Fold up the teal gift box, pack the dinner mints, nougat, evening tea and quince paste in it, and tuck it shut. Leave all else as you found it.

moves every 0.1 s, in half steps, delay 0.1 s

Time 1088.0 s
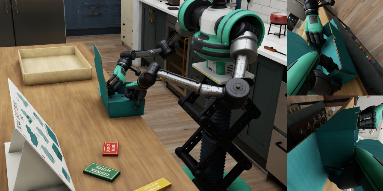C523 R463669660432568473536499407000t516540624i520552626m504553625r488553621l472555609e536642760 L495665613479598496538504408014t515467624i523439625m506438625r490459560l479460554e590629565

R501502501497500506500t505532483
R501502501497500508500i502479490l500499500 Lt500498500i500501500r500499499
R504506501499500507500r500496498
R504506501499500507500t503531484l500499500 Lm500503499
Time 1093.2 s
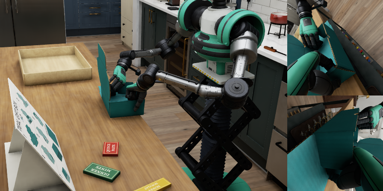C523 R464670660434571473536498407000t516541624i520552626m503552624r488552621l473552609e535641760 L495667612477597494530501405004t514462623i522444624m506443624r490456555l478459551e589629565

L500492497t501492497i500504498m500504498l500500499
Lt500501500i500500499m501500499r500500499l500501500
Lt500502500i500499499m500500499
Lt500502500i500499500m500499499
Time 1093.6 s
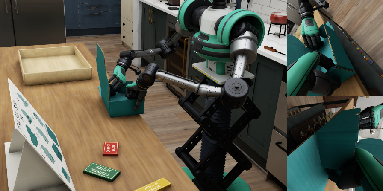C523 R464670660435571473536498407000t515540624i520552626m503552624r488552621l472552609e535641760 L495666612479598496530502405008t514464623i522442624m507441624r490456555l478459551e588629565

Lt500502500i500499500m500499500
L500500500500500500500t500506500i500495500m500495500r500501501l501500501
Lt501508500i500491500m500491500r500503503
Lt501507501i501493501m500493501r500501505l501501505
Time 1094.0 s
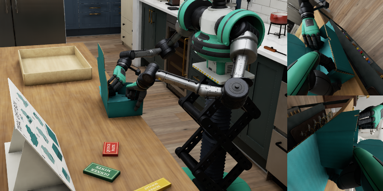C523 R463670660434571473536498407000t515540624i520552626m503552624r488552621l473551609e535641760 L495666612479598496530502405019t514470623i522437624m507436624r490458556l478459552e588629565

Li501496501r500503505l500501503
Lt500502501i501498501m499499501r500501506l501502504
Ll501502503
Lr500499503
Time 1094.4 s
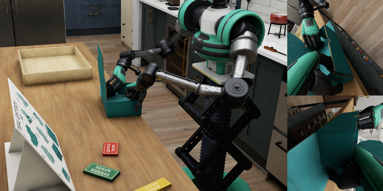C523 R463670660434571473536498407000t515540624i520552626m503552624r488552621l473551608e535641760 L495666612479598496530502405027t515474625i523432626m506432625r490460563l479461557e588629565

Lr500500502l500500502
Lr500500502
Rt500523490i499483493m501495498r500498499
Rt500508497i500494498m501498499r500499500l501500500 Ll500499501
Rt500499500i499501500m500501500r500501500l500501500
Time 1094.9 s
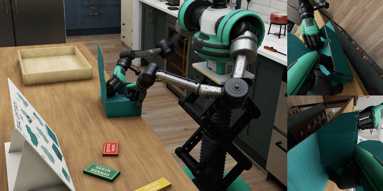C523 R463670660434571473536498407000t515539624i523552626m504552624r487552621l473552609e535641760 L495666612479598496530502405028t515474625i523432626m506432625r490460566l479461559e588629565

Rr500502500l500501500
Rt500499500i499502500m499502500r500502500l499502500
Rt500499500i499502500m500502500r500503500l500502500
Rt500495500i500508500m500506500r500507500l500506500
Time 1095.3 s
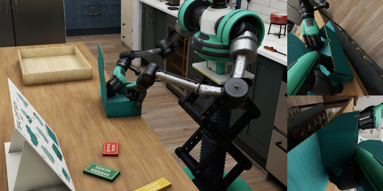C523 R463670660435571474536498407002t515537624i520555626m503555624r487555621l473554609e535641760 L495666612479598496530502405028t515474625i523432626m506432625r490460566l478461560e588629565

Rt500489500i500513500m500512501r500512500l499513500
Rt500489500i501512499m500512501r500512500l499511501
Rt500493500m501508501l500509501
Rl501506500
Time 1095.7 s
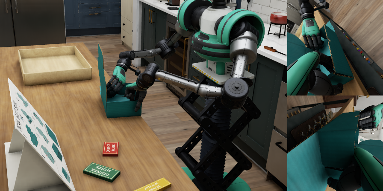C523 R463671660435571473536498407026t515526624i521568625m503567625r487568621l472567609e535641760 L495666612479598496530502405028t515474625i523432626m506432625r490460566l478461560e588629565

hold
Rl500502500
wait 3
L500496500
L496480499
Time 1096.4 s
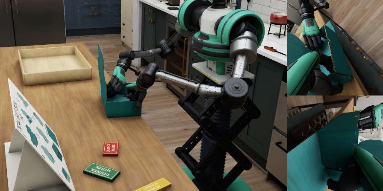C523 R463671660435571473536498407028t515525624i521568625m504568625r487569621l473571609e535641760 L495666612479598496530502405028t515474625i523432626m506432625r490460566l478461560e588629565

R500498500t500499500i500501500m500501500r500501500l500501500 L490460496501500499500e482482493
R504488501 L486440491503504492500
R510472504 L485430490504506484500t500496500i500504500m500503500
R515454507 L483436503504498482500t500494500i500506500m500505500
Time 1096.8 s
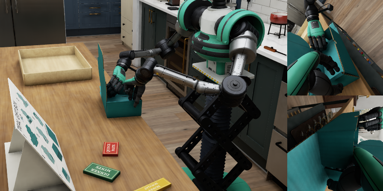C523 R464669660435571473536498407029t515525624i521569625m504569625r487569621l473571609e535641761 L493656611483598497529502404027t515474625i523432626m506432625r490460566l478461560e582624564

R521440510 L481454518503488480500t500494500i500506500m500505500
R528434514 L481476535502476482500t500494500i500506500m500505500
R531438517500502497500e503488520 L483490548502468484500t500495500i500506500m500505500
R528452520499506487500 L484496547499468487500t500495500i500506500m500505500
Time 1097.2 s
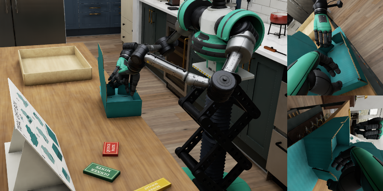C523 R469656663435571474536498407029t515525624i521569625m504569625r487570621l473572609e535638765 L489648616497600499540500408012t515467625i524440626m506439625r490460566l478461560e573623568

R521468521499508479500 L488498537499474490500t500495500i500506500m500505500
R515482524499512470500 L493500521500484494500t500495500i500507500m500505500
R512492527498514463500 Lt500494500m500505500
R512498527499514462500 Lm500505500
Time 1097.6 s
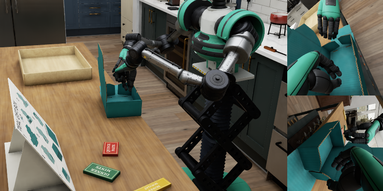C523 R474651667444580477530493405029t515525624i521569625m504569625r487570621l473572609e535636767 L488648622504600498554497416001t515461625i524446626m506444626r490460566l478461560e570623570

R512498527499516462500 Lt501490497i499506498m500504498r500500499l500500499
R512498527498516463500 Lt502483493i498509496m500507496r500500497l500500497
R514498528498514463500 Lt502483493m499507496l501500497
R511498528498514463500 Lt502487495i498506497m499506497r500500497l501499497
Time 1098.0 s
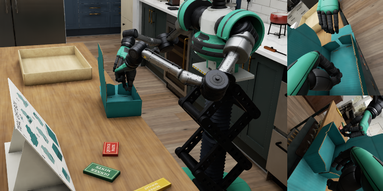C523 R478651674469593481514484402029t515525624i521569625m504569625r487570621l473572609e535634770 L487648622503600498554497416000t515455624i524450625m506448625r490460564l478461558e570623570

R510498527499514465500 Lt501495499i498503499m500502499r500500497l501499498
R510498521497512472500 Lt501498499i499502499m501501499r500500497l500500498
R506498514499508482500 Lt500498499i499502500m500501500r500500497l500500498
R504500507502504490500 Lr499499499
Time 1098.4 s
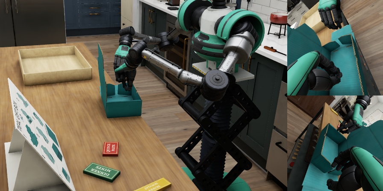C523 R480650679488598481502481402029t515525624i521569625m504569625r487570621l473572609e535633771 L487648622503600498554497416000t515456624i524449626m506448625r491460561l479460555e570623570

Lm499501500
R500500500500500500500 Ll500500501
Lm500501499r500499501
Lt501496499i499503499
hold
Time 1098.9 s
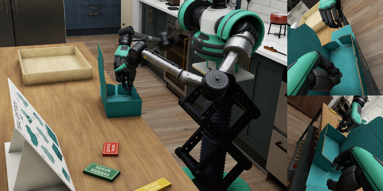C523 R481650680492598482499482402029t515525624i521569625m504569625r487570621l473572609e535633771 L487648622503600498554497416000t515457624i524449626m506448625r490459561l478460555e570623570

L499500501
L493510507500496500500
L486524511500492500500
L479542515500490500500
R500502500 L477556517500490500500
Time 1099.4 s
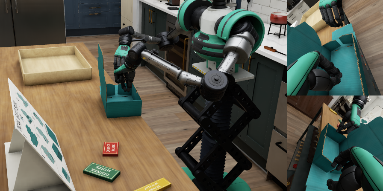C523 R481650680492598482499482402029t515525624i521569625m504569625r487570621l473572609e535633771 L485651624503600499558497418000t515457624i524449626m506448625r490459561l478460555e569625572

R499510499500500497500 L483566514
R499522499499498496500 L493570507499496501500
R499534499499498493500 L500562503
R497544497500500492500 L501550501
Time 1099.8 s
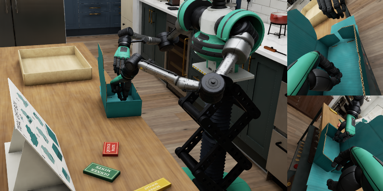C523 R481653680494598481499481402029t515525624i521569625m504569625r487570621l473572609e535633771 L482664626504600498561496421000t515457624i524449626m506448625r490459561l478460555e569629575

R497538497501500493500 L501540501
R499526499 L500532500
L500522500
R500502500499500499500 L501522499500500500500t502489496i499504498m500504498
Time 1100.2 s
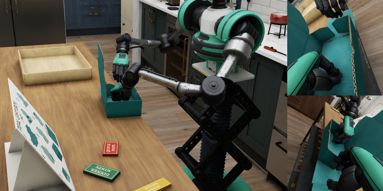C523 R480661679499598482499482402029t515525624i521569625m504569625r487570621l473572609e536635769 L482672627503600499561497421000t514457624i524450625m506448625r490459561l478460555e571631576

Lt503477490i497510495m499510495
Lt505466482i495516492m499515492r500500498l500500499
Lt505467482m499514491r500499497l500499498
hold
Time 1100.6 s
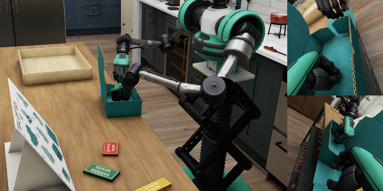C523 R480661680499598481499481402029t515525624i521569625m504569625r487570621l473572609e536636769 L482672627502600499561498421000t514453623i524452624m505450624r490459560l478460554e571632576

Lt504474486i496511494m499512493r500499498l501499498
Lt504476487
Lt503477488i496510495m498511494
R497500497
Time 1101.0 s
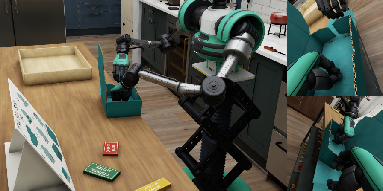C523 R480661680499598481499481402029t515525624i521569625m504569625r487570621l473572609e536636769 L481672627502600499561498421000t516452623i524452624m508450624r490457557l479459552e571632576

hold
hold
R499502499
R499510499
R497518494
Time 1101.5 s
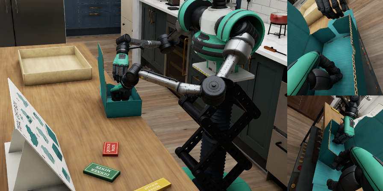C523 R480661679499598481499481402029t515525624i521569625m504569625r487570621l473572609e536636769 L481672627502600499561498421000t516452623i525452624m507450624r490457557l479459552e571632576

R493522484
R489520472
R488510456
R491498445
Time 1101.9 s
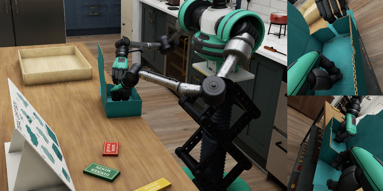C523 R479665675500598481499481402029t515525624i521569625m504569625r487570621l473572609e534638764 L481672627502600499561498421000t516452623i524452624m507450624r490457557l479459552e571632576

R501494443
R510496445r499502501
R523498452
R534498461
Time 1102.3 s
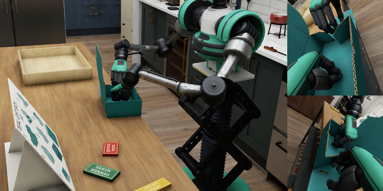C523 R480665664499598481499481402029t515525624i521569625m504569625r487570622l473572609e531641757 L481672627502600499561498421000t516452623i525453624m507450624r490457557l479459552e571632576

R534500475
R526500486
R513502493i500500501
hold
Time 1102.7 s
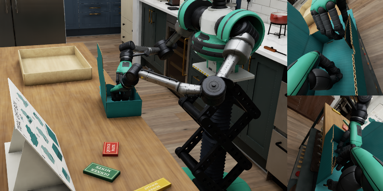C523 R487664659499598481499481402029t515525624i521569625m504569625r487570622l473572609e533642757 L481672627502600499561498421000t516452623i525452624m507450624r490457557l479459552e571632576

hold
R497498500
R483484508
R469468517501504501500
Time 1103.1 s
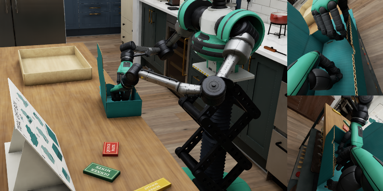C523 R487664659500598481499481402029t515525624i521569626m504569625r487570622l473572609e532641757 L481672627502600499561498421000t516452623i525452624m507450624r490457557l479459552e571632576

R462450526503510500500i501500499
R462438532504514499500
R469440528504514499500
R477452522504512499500i499500500
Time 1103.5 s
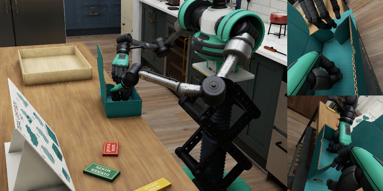C523 R479653665498599483491483402029t515525624i522569625m504569625r487570622l473572609e527637759 L481672627502600499561498421000t516452623i525452624m507450624r490457557l479459552e571632576

R487472513e493494499
hold
hold
hold
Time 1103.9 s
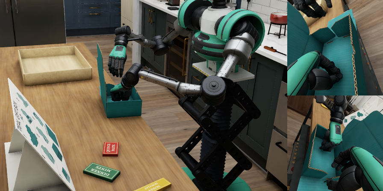C523 R477648668498599485487484402029t515525624i521569625m504569625r487570622l473572609e527636759 L481672627502600499561498421000t516452623i525452624m507450624r490457557l479459552e571631576

hold
hold
hold
R499502499
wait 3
R494502506499504507500t500501500r500497500l500497500
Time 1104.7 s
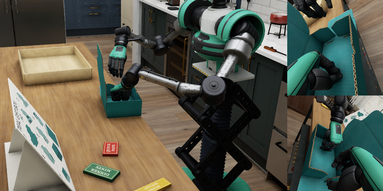C523 R477648668498599485487485402029t515525624i521569625m504569625r487570622l473572609e527636759 L481672627502600499561498421000t516452623i525452624m507450624r490457557l479459552e571631576

R490504515497506514500t501508498i500496499m500498499
R486504525497508523500t500501500i500499500m500498500l500498500
R483508531494508528500t500505499i500498500
R478514529493510532500t501513497i500494499m500497499
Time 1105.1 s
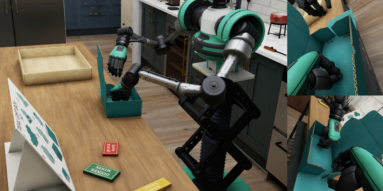C523 R474649672484597483485480403024t515528623i521567625m504567625r487567622l473569609e533636765 L481672627502600499561498421000t516452623i525452624m507450624r490457557l479459552e571631576

R477520525493510532500t500500501i501500500m500499500
R474536514491510531500t500505499i500496499m500497499
R470554504490510530500t499492502i500503501m500501501
R470564495491510525500i500502501
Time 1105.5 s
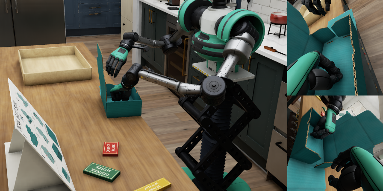C523 R469653676464591479484471406016t516533623i521564624m504566624r487567622l473569609e541638770 L481672627502600499561498421000t516452623i525452624m507450624r490457557l479459552e571631576

R476564490494510523500
R487554481498508518500
R499544476504504513500
R513528465514500511500
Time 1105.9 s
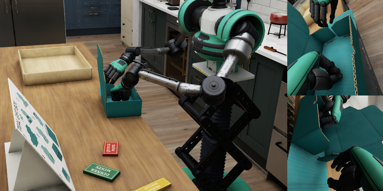C523 R463666673447582478483464408023t515528624i521566625m504567625r487567622l473569609e550645765 L481672627502600499561498421000t516452623i525452624m507450624r490457557l479459552e571631576

R520514452525496512500
R518504444525496512500e496532439
R509502438521498510500e494530433
R495500438515500507500
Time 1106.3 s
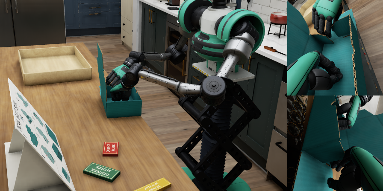C523 R467669664440579490487477403023t515528624i521566625m504567625r487567622l473569609e550651753 L481672627502600499561498421000t516452623i524453624m507450624r490457557l479459552e571631576

R484498443513502504500
R479500456
R481500469503500500500
R486500483t500499500
